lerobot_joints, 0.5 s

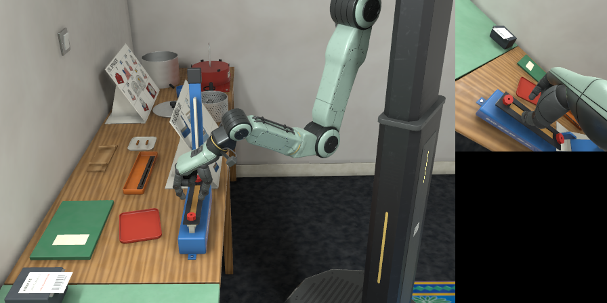R joints -70 11 109 -25 -87 26, 353 484 152, 10 -3 -99, 81 58 7, 19, tips 19 30 149, 20 83 150, 8 52 90, -14 48 80. Torso joints 691. Base. Camera -492 1414 941, 54 -71 -46, -81 -59 -4
{"j1.pos": -69.7, "j2.pos": 11.3, "j3.pos": 109.2, "j4.pos": -25.4, "j5.pos": -86.8, "j6.pos": 26.1, "grip.pos": 17, "thumb_x.pos": 19.4, "thumb_y.pos": 29.5, "thumb_z.pos": 148.6, "index_x.pos": 20.2, "index_y.pos": 83.3, "index_z.pos": 149.9, "middle_x.pos": 8.0, "middle_y.pos": 52.1, "middle_z.pos": 89.5, "ring_x.pos": -13.6, "ring_y.pos": 48.5, "ring_z.pos": 79.5, "t1.pos": 691.3, "forward.pos": 0.0, "left.pos": 0.0, "turn_left.pos": 0.0}

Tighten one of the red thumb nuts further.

{"j1.pos": -54.3, "j2.pos": 2.3, "j3.pos": 119.5, "j4.pos": -13.1, "j5.pos": -79.6, "j6.pos": -10.2, "grip.pos": 16, "thumb_x.pos": 18.8, "thumb_y.pos": 28.9, "thumb_z.pos": 148.6, "index_x.pos": 20.3, "index_y.pos": 82.5, "index_z.pos": 149.8, "middle_x.pos": 7.9, "middle_y.pos": 52.2, "middle_z.pos": 89.8, "ring_x.pos": -13.6, "ring_y.pos": 48.5, "ring_z.pos": 79.6, "t1.pos": 691.3, "forward.pos": -0.1, "left.pos": 0.0, "turn_left.pos": 0.0}
